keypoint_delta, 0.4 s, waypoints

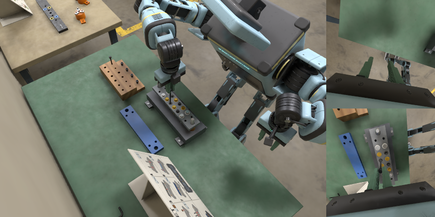R 5 831 665, 0 100 1, 82 0 57, 10. L 346 855 435, 0 100 -1, -65 1 76, 42. Base. Camera 1028, -2 82 57, 100 3 0

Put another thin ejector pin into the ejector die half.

R500532501510500503493500492 B500500500
